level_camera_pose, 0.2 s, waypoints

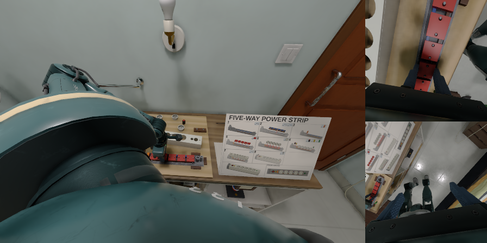R 381 164 4, 0 100 0, 68 0 -73, 110. L -98 557 317, 0 100 0, -6 0 -100, 35. Base. Head 47 45. Camera 601, 0 70 71, 100 0 0
R595541251500600500568500427110 L475639329500600500494500400035 B500500500 E500500

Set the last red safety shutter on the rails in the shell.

L475639329500600500494500400045
